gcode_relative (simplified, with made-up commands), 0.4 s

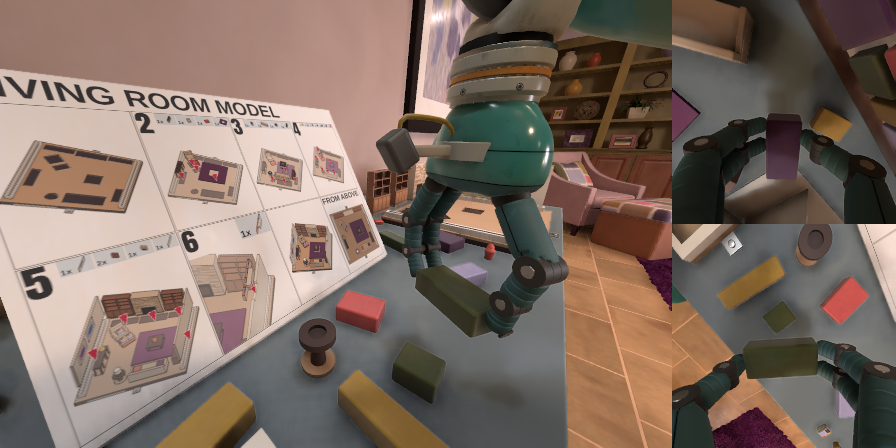R 368 -150 104, 0 0 -100, 99 16 1, 68, tips 0 -46 145, 12 39 147, -12 39 147. L 467 401 103, 1 -1 -100, 100 2 1, 30, tips 0 23 145, 12 -24 146, -12 -24 146. Base. Camera 197 -14 228, 93 -14 -33, -15 -99 0

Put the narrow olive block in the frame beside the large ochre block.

T1 G91 G1 X0.0 Y0.0 Z0.0 A0.0 B0.0 C0.0 S52.8
T2 G91 G1 X0.0 Y0.0 Z0.0 A0.0 B0.0 C0.0 S15.8
M100 (base) -4.3 -1.2 1.1
